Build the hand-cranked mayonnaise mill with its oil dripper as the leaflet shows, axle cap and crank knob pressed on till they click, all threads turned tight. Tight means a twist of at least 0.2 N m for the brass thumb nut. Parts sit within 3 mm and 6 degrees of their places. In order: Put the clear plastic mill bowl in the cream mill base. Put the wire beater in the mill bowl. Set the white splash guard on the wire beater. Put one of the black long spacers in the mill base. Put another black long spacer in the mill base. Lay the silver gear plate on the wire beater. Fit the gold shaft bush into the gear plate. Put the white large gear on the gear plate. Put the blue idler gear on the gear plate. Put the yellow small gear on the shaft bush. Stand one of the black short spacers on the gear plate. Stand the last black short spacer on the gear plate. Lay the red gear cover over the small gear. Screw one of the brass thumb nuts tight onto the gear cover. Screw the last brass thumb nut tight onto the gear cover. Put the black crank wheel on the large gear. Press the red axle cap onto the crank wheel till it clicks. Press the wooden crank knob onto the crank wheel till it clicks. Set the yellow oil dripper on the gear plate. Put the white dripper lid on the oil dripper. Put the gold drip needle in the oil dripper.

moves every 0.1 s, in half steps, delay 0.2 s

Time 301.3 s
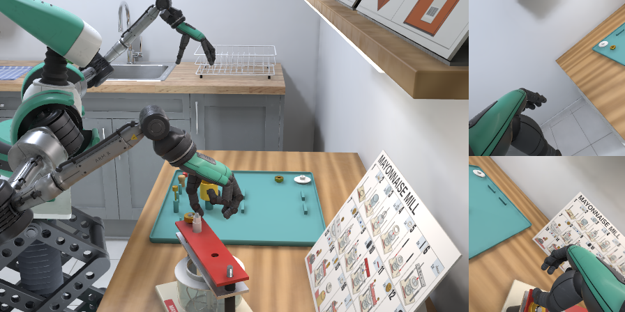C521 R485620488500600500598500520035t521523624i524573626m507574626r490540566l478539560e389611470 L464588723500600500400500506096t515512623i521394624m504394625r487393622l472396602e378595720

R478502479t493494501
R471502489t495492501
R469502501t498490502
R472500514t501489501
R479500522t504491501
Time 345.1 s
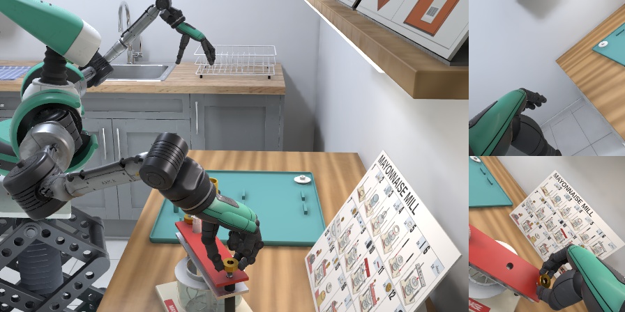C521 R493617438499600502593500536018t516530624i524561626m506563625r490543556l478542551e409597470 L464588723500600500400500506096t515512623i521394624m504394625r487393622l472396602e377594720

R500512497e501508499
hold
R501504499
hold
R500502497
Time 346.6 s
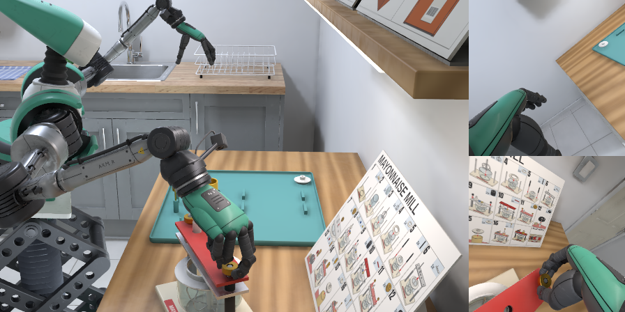C521 R493619438501600503572501431018t515530624i524561626m506564625r490543556l478542551e396601469 L464588723500600500400500506096t515512623i521394624m504394625r487393622l472396602e377594720

R496504501501602501500
R494504503500568503500
hold
hold
R494504503503500503500
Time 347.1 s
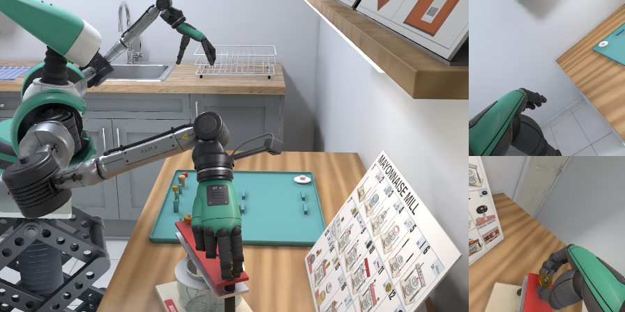C521 R493619438504600500505500400018t515531624i524562626m506564625r490543556l478542551e408597470 L465588723500600500400500506096t515512623i521394624m504394625r487393622l472396602e377594720

Rt500512497i498492497m500493498
R496504501503498503500t500504499i499497499m500498499
R496504501501494501500t500499500i500501500m500501500
R496504501501494501500t500499500m500501500
R496504501501488501500t499498500i500501500m500502500
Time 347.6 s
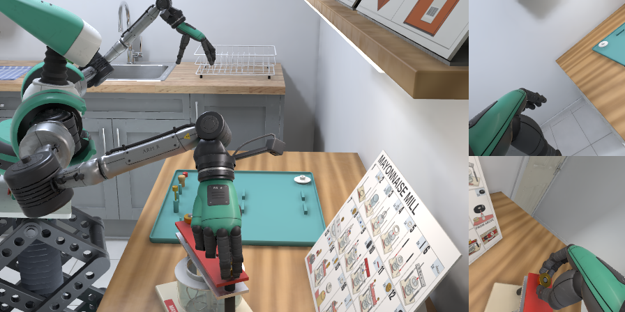C521 R493619438503600500503500400019t516530624i524563626m507565625r490543556l478542551e409596470 L464588723500600500400500506096t515512623i521394624m504394625r487393622l472396602e377594720

R497502500501458501500t499498500i500501500m500502500e468510494
R497500500501426501500t499494500i499506500m500505500r500499501l500499501
R497498500500410500500t499492500i499510499m500507500r500500503
R497498497499404499500m500505500r500499504l501498505e451516496
R500498497499404499500i500503499r500497505l501499503
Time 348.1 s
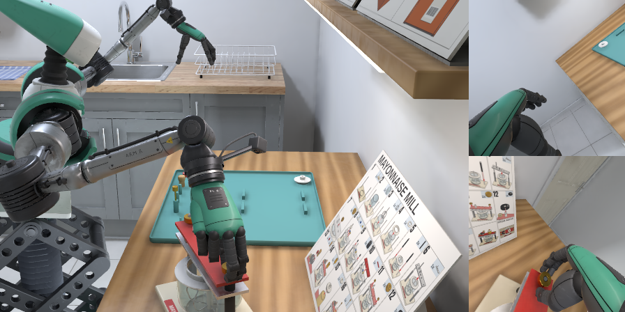C521 R492620438501600502538501408029t515525624i524568626m507570625r490543557l478541551e403598469 L464588723500600500400500506096t515512623i521394624m504394625r487393622l472396602e377594720

R503498497499410499500t500499500r500498506l501499506
R515498492497442500500i500499500
R526496490496476498500r500501503l500499504
R523496493497494500500r500500502
R510498496
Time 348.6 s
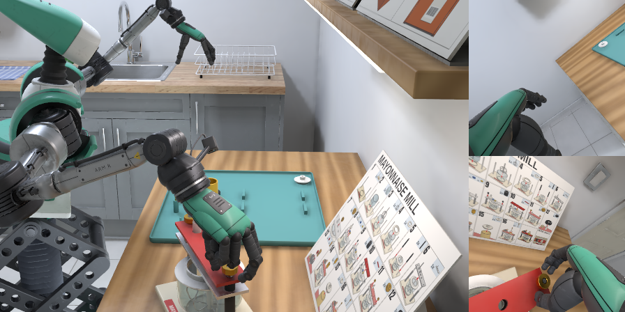C521 R494619437500600501587501451038t515520624i524574625m507573625r490540564l479539558e396600469 L464588723500600500400500506096t515512623i521394624m504394625r487393622l472396602e377594720

Rt501505500
Rt501507499
R503500500t501508499
R511500506t501509499
R519500512t502510499
R528500510t503511499
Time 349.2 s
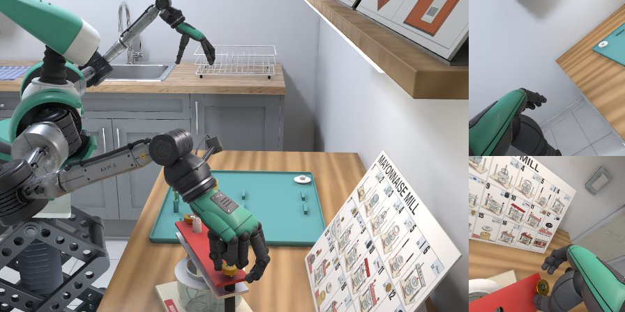C521 R496619436500600500588500452043t514515625i524574625m507573625r490540566l478539560e398600469 L464588723500600500400500506096t515512623i521394624m504394625r487393622l472396602e377594720

R531500502t503513499
R529500487t501513499
R521500478t498511498
R509500474t497505499
R499500474t497501500
